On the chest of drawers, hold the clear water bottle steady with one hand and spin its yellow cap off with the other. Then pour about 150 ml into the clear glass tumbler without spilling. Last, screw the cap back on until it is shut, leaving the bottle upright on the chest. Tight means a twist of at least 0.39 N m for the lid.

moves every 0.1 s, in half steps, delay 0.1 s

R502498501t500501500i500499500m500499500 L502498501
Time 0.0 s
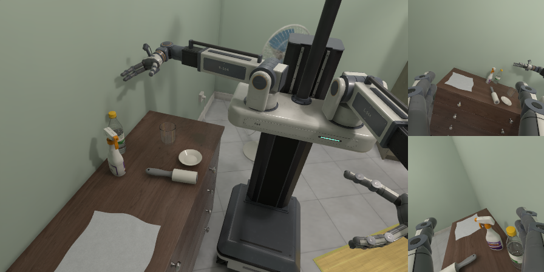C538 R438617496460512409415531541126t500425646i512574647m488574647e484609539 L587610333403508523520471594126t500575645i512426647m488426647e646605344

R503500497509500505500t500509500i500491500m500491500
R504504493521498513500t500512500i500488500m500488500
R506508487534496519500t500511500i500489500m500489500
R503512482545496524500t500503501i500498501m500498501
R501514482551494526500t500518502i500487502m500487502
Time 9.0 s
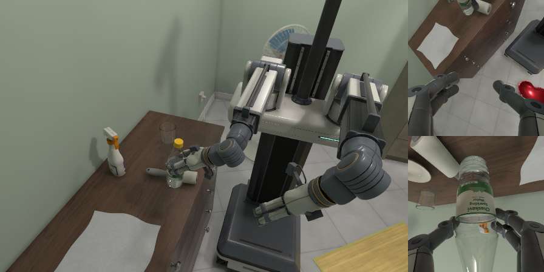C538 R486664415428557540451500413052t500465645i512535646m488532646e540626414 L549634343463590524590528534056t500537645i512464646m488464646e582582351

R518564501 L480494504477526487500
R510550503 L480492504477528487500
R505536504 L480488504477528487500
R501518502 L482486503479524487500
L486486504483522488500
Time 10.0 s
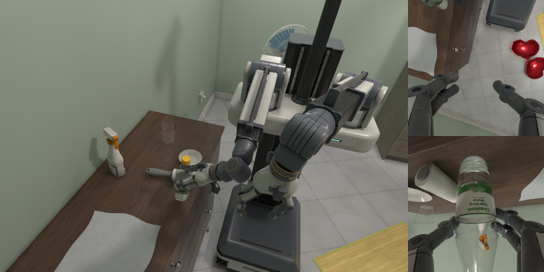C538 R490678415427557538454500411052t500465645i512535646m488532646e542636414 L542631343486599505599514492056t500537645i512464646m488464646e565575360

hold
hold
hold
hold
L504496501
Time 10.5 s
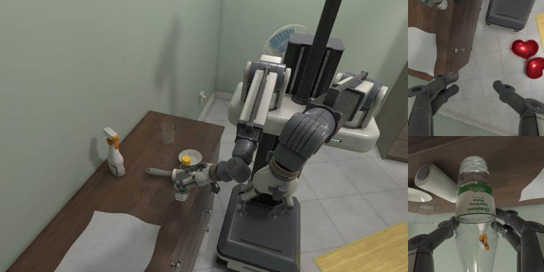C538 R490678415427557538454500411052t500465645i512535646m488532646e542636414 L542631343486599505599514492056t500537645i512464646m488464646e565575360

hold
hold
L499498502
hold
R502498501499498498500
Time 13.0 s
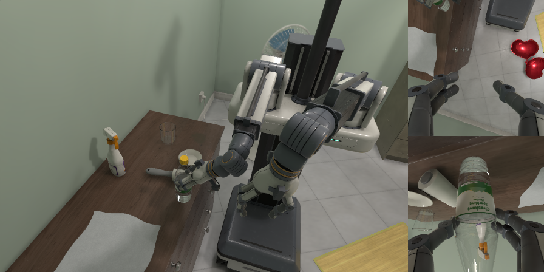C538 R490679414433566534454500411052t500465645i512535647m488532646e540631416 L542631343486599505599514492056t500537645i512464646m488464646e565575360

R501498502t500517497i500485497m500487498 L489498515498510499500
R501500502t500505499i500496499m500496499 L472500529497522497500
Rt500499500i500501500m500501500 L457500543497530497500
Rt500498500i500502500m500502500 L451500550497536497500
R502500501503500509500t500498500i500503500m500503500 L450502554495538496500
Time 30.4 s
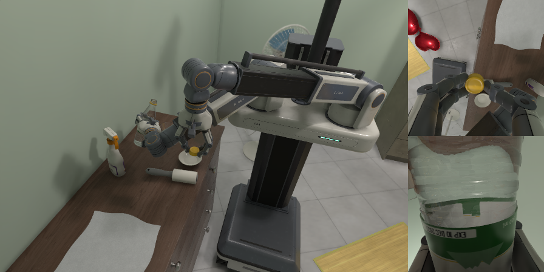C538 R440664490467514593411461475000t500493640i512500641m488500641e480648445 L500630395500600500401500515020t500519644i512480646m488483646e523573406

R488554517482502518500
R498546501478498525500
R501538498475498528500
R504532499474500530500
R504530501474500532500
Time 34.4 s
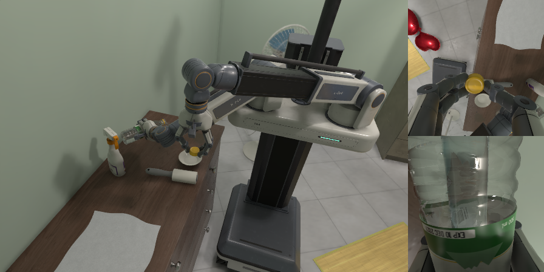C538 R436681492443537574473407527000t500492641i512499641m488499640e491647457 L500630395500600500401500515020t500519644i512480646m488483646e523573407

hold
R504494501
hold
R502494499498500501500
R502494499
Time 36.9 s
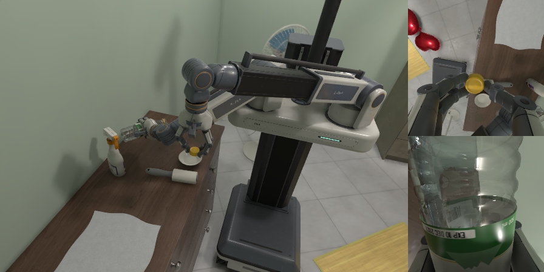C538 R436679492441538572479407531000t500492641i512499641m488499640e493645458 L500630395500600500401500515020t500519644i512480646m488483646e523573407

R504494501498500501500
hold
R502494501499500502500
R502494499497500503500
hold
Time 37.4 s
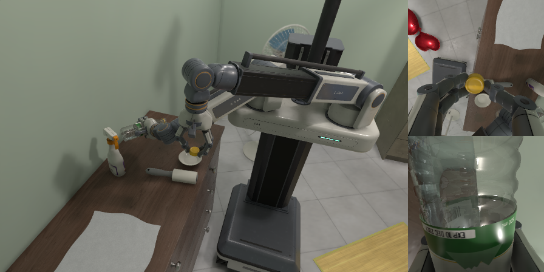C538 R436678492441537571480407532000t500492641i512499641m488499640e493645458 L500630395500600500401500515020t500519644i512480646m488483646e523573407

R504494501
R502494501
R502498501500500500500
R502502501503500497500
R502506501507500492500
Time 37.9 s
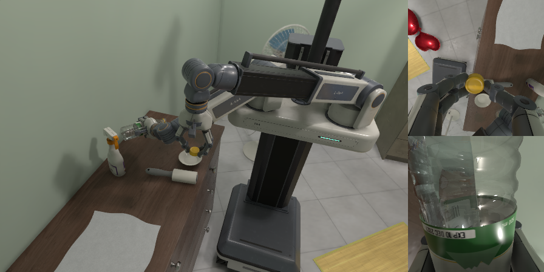C538 R436678492441538571481407533000t500492641i512499641m488499640e493645458 L500630395500600500401500515020t500519644i512480646m488483646e523573407

R502508499508500488500
R504512501511500485500
R504514501513500483500
R504514501514500481500
R506514502514500481500
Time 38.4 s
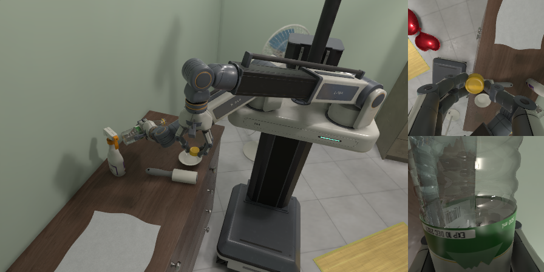C538 R436682492446537575468408523000t500492640i512499641m488499640e490649456 L500630395500600500401500515020t500519644i512480646m488483646e523573407

R506510502511500485500
R504502501507500490500
R504498501504500495500
hold
hold
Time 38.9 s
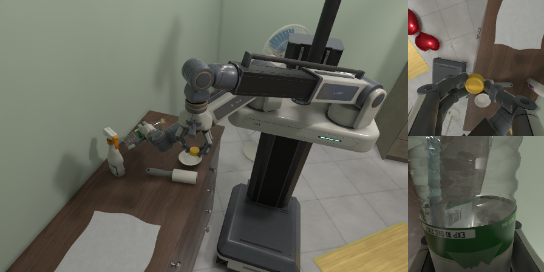C538 R437684493449536578459410515000t500492641i512499641m488499640e488651454 L500630395500600500401500515020t500519644i512480646m488483646e523573407

hold
hold
hold
hold
hold
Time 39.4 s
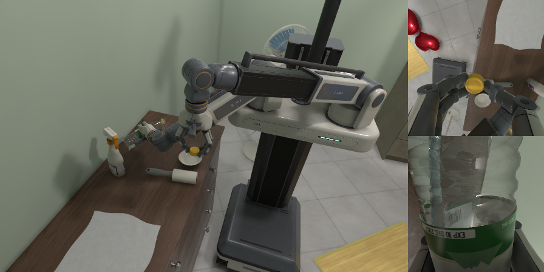C538 R437684493449536578459410515000t500492640i512499641m488499640e488651454 L500630395500600500401500515020t500519644i512480646m488483646e523573407

hold
hold
R504498501507500492500
R505502504513500483500
R504500501518500476500
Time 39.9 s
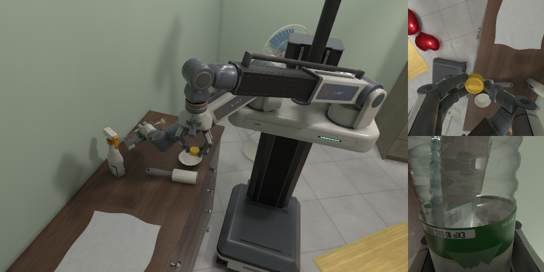C538 R437685493451536579455411512000t500492641i512499641m488499640e487652454 L500630395500600500401500515020t500519644i512480646m488483646e523573407

R504494501521500473500
R504488501521500471500
R504484501523500472500 Lt500468483i500532483m500527487
R502480501523500472500
R502476501523500472500
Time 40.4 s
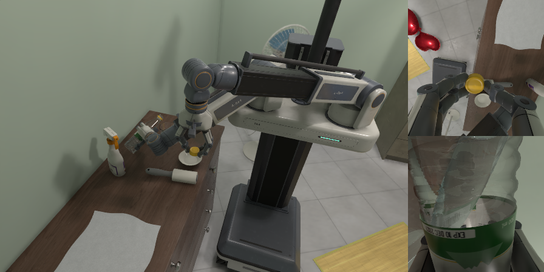C538 R437683493459530586434425495000t500492640i512499641m488499640e483654450 L500630395500600500401500515020t500519644i512480646m488484646e523573407

R502470501521500471500
R502466501523500472500
R502462501523500472500
R504458499523500472500
R507446498520500477500
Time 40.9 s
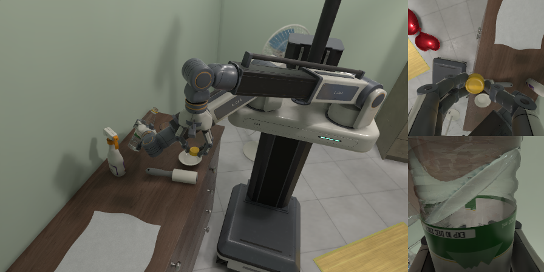C538 R437675494467521592416449481000t500492640i512499641m488499640e479652447 L500630395500600500401500515020t500519644i512481646m488484646e523573407

R514438490516498482500
R529438461512494489500
R542444431510490495500
R544460411511484497500
R542474404513480498500
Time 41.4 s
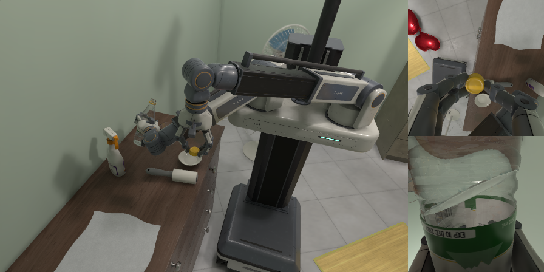C538 R444661483463513592412463470000t500492640i512499641m488499640e488644437 L501630395500600500401500515020t500519644i512481646m488484646e523573407

R539486399516476496500
R537490398516476496500
R537494398514476494500
R539496399514474494500
R543498400514472494500
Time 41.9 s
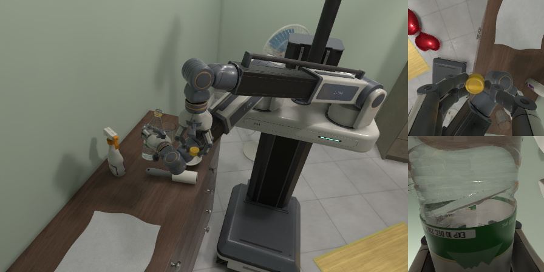C538 R453658455444503583420473447000t500492640i512499641m488499640e506647420 L500630395500600500401500515020t500519644i512481646m488484646e523573407

R547498401515472492500
R552502405513472491500
R558508411513470491500
R568518422514468490500
R572530436512468489500 L501500504
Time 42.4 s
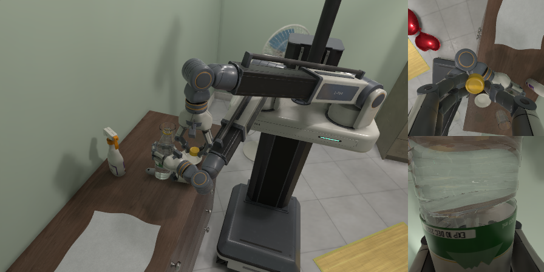C538 R466660429424497565436487424000t500492640i512499641m488499640e527651409 L500630395500600500401500515020t500519644i512481646m488484646e523573407

R564548455510472488500 L495510517
R550560473509478490500 L485524535
R533562487506484494500 L476536551
R520558496502490494500 L472544558
R509548499501494496500 L474540559
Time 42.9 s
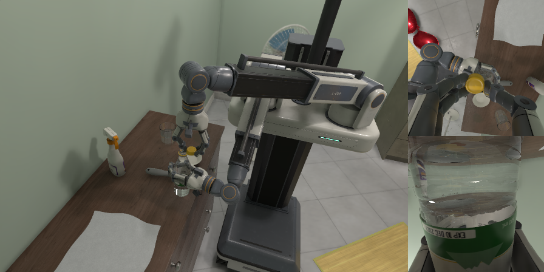C538 R479674419412499547453499412000t500492640i512499641m488499640e541663411 L496636403500600500401500515020t500519644i512481646m488484646e518580415

R504534501501496498500 L480534552
R503516503 L486528540
L490524526
R502502501501500498500 L496524513
R502502501 L501526504
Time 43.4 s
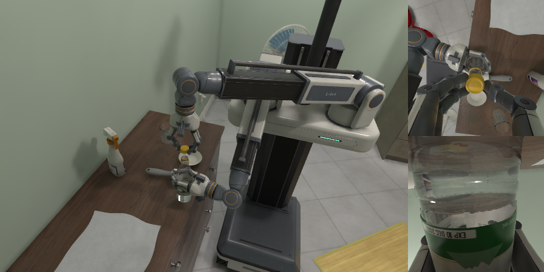C538 R480680419411500545455499411000t500492641i512499641m488499640e542666412 L491645414500600500401500515020t500519644i512481646m488484646e515587423

L502524501
L502518501
L502510501
hold
hold
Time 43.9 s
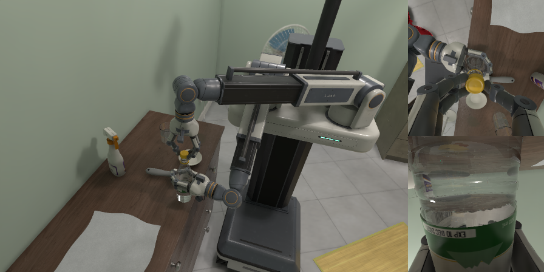C538 R480681419411501545455500411000t500492641i512499641m488499640e542666412 L492651414500600500401500515020t500519644i512481646m488484646e515591423

hold
L502502501
L501508502
L501512502
L501514502
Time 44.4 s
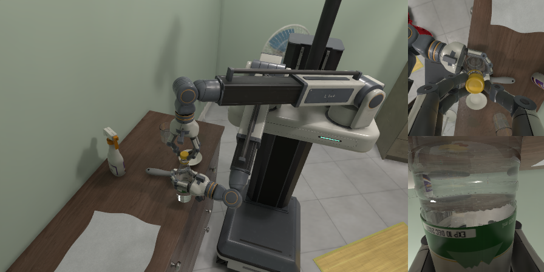C538 R480681419411501545455500411000t500492641i512499641m488499640e542666412 L492652414500600500401500515020t500519644i512481646m488484646e515593423

L502512501
L502508501
hold
hold
L502506501500522500500t500466482i500530485m500525488
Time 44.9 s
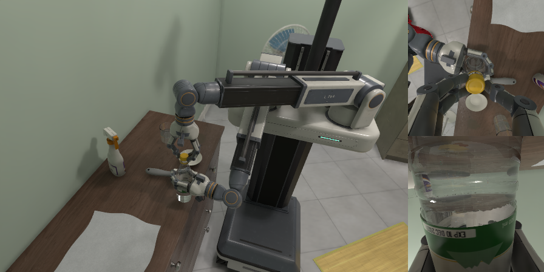C538 R480681419411501545455500411000t500492641i512499641m488499640e542666412 L492654414500600500401500515020t500520645i512481645m488484646e515594423

L502506501500544500500
L502506499500554500500
L504502499500560500500
L504498499500578500500
L504498499500596500500
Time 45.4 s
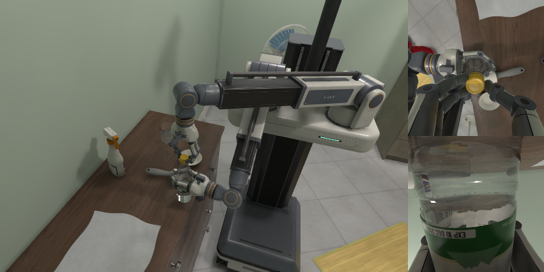C538 R480681419411501545455500411000t500492641i512499641m488499640e542666412 L492655414500600500417500556020t500519645i512481645m488484646e516595423

L502498499498606501500
L503498497498608501500
L503498497498608501500
L501498496498610499500
L501498496498610499500
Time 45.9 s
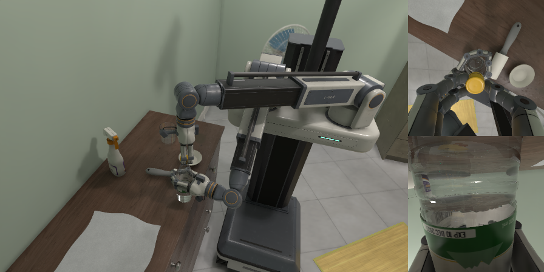C538 R480681419411501545455500411000t500492641i512499641m488499640e542666412 L493655414500600500499500600020t500519645i512481645m488484646e516595422

L501498496500608500500
L499498496499608502500
L499498498498610501500
L499498498498610501500
L497498497498608501500
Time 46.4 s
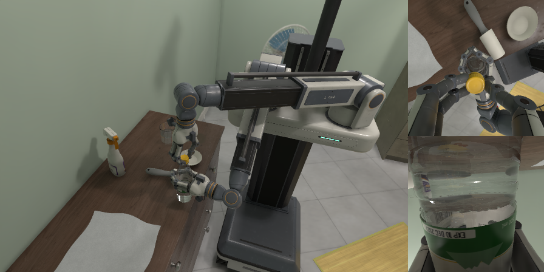C538 R480681419411501545455500411000t500492641i512499641m488499640e542666411 L493655413500600500584500554020t500519645i512481645m488484646e516595422

L497498497499608502500
L496498499500608500500
L496498499498610499500
L496498501498610501500
L498498501499608502500
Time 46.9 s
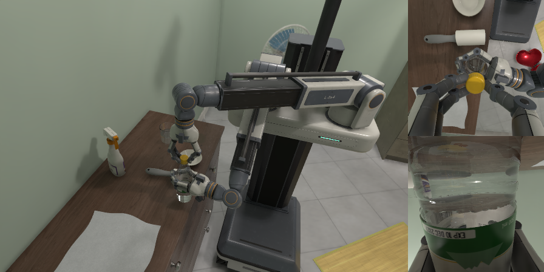C538 R480681419411501545455500411000t500492641i512499641m488499640e542666411 L492656412501600500591499458020t500519645i512481645m488484646e515595422

L497498503499606502500
L499498504499592502500
L501498504500574500500
L503498503500550500500
L503498503500532500500
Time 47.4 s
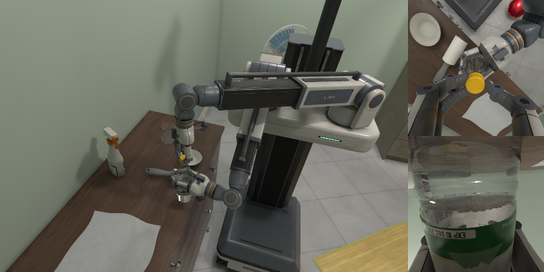C538 R480681419411501545455500411000t500492641i512499641m488499640e542666412 L491656413500600499531499405020t500519645i512481645m488484646e515595422

L506498502500524500500
L506498502500524500500
L508498502502530501500
L508498500500534500500
L511498499500534500500
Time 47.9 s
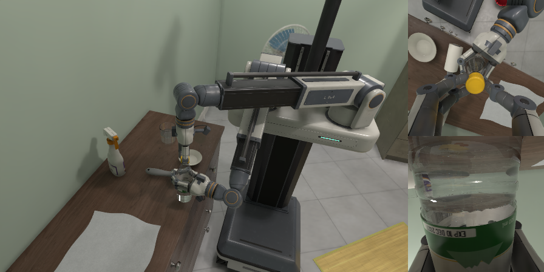C538 R480680419410501545455500410000t500492641i512499641m488499640e542666412 L492656413500600500505500400020t500519645i512481645m488484646e516595422

L511498499500534500500
L509498499501534498500
L505500497501532498500
L505500497501524498500
L507498498501518498500
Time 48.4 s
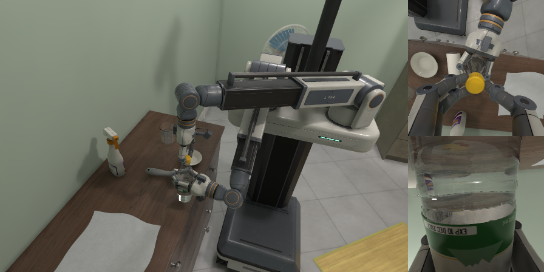C538 R481680419411500545455500411000t500492641i512499641m488499640e542666411 L493656413499600500476500403020t500519645i512481645m488484646e517595422

L507498498500514500500
L505500497500512500500
L505500497501512498500t500466481
L505500497501514498500
L507500496499512498500
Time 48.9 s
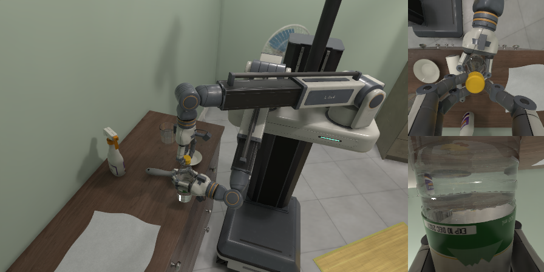C538 R481680419411500545455500411000t500492640i512499641m488498640e542666411 L493656413499600500466500406019t500519645i512480645m488486645e517596422

L507498496498512499500
L506498495500512500500m500521490
L506500495501512498500
L506500495501512498500
L506498495498514499500
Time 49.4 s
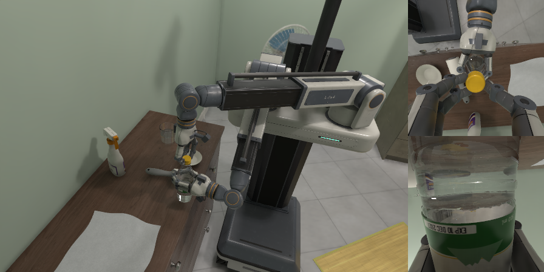C538 R481680419411500545455500411000t500492640i512499641m488499640e542666411 L493656413500600500456500410018t500519645i512480645m488488645e516596422

L506498495498520499500
L506500494500528500500
L506500494500524500500t500466481i500533484m500518491
L506498494499518498500
L506498494499514498500i500534483m500514493
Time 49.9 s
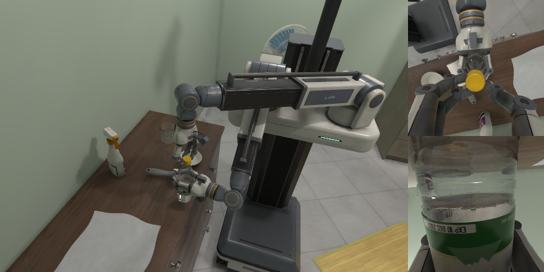C538 R481680419411500545455500411000t500492640i512499641m488499640e542666411 L493656413499600500441500419016t500518644i512479645m488491643e516596422

L506498494500512500500
L506498494500510500500m500512494
R492504506498498499500 L506498494498512499500
L504500493498520499500
L505500491498528499500i500536482m500510495
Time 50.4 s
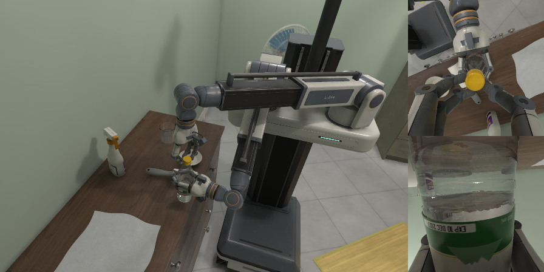C538 R481680418411500545455501411000t500492640i512499641m488499640e542666411 L492656413500600500432500427015t500517644i512478646m488493643e516596422

L505498491498524499500
L507498492500516500500
L504498493500514500500
L505498491498512499500m500507497
L505498491498512499500t500467481i500539481m500508497
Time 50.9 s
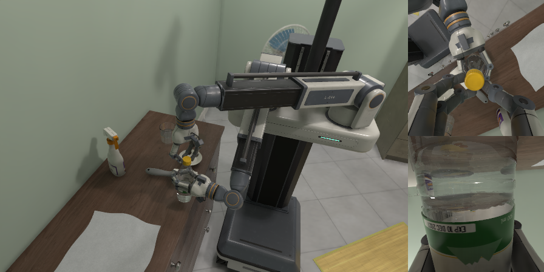C538 R481680418411500545455501411000t500492640i512499641m488499640e542666410 L492656413500600501420500440013t500516644i512477646m488495642e516596421

L507498492498512499500
Li500541479m500502499
Lt500470482m500499501
hold
hold
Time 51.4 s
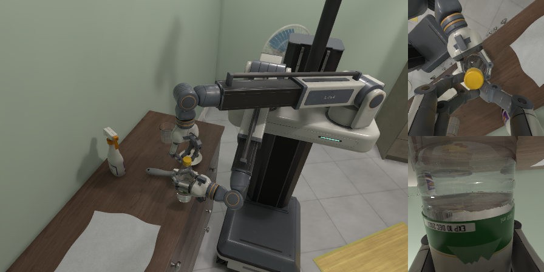C538 R481680418411500545455501411000t500493640i512499641m488499640e542666410 L492656413500600500417500445009t500514643i512476646m488499641e515596422

L500498500500500500500
hold
Li500542478m500499501
hold
L500498500500500500500
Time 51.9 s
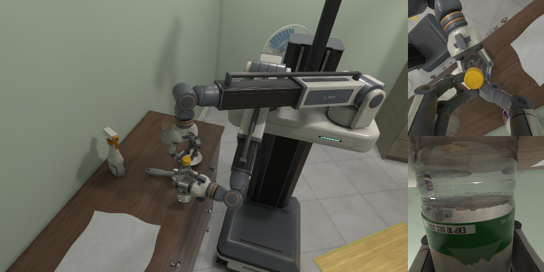C538 R481680419411500545455501411000t500493640i512499641m488499640e542666411 L491656414500600501417501444010t500514643i512476646m488499642e515596422

hold
L502498499t500471483i500539480m500512491
hold
Rm500486492
Lt500484493i500522492m500501500
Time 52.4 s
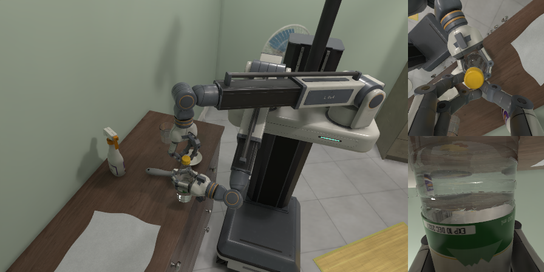C538 R481680419411500545455500411000t500493640i512499641m488499640e542666411 L491656414500600501417501444006t500514643i512476646m488506636e514596422

Lt500499500i500501500m500494504
Lt500501500i500499500m500493504
Lt500502500i500498500m500492504
Lt500503499i500498500m500492503
Lt500508500i500493500m500480505
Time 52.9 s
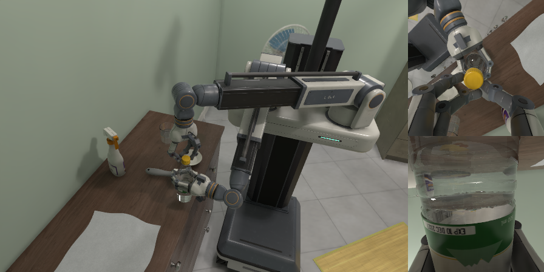C538 R480680419410501545455500410000t500493640i512499641m488498640e542666411 L491656414500600501417501445012t500517644i512473647m488502639e514595422

Lt500513501i500491500m500468507
R497502503 Lt500510501m500461507
Lt500506501i500498500m500462506
Li500503500m500482502
L506498495498478499500i500506500m500501501
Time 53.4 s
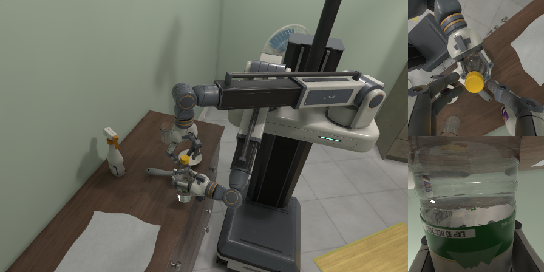C538 R480681419410501544456500410000t500492640i512499641m488498640e542666412 L491656414500600501417501445047t500529645i512465647m488463646e515596422

L510498488498438499500m500510500
L510498486500410500500i500504500m500510500
L507498492502400501500
L503498497502400501500
L501498498500400500500
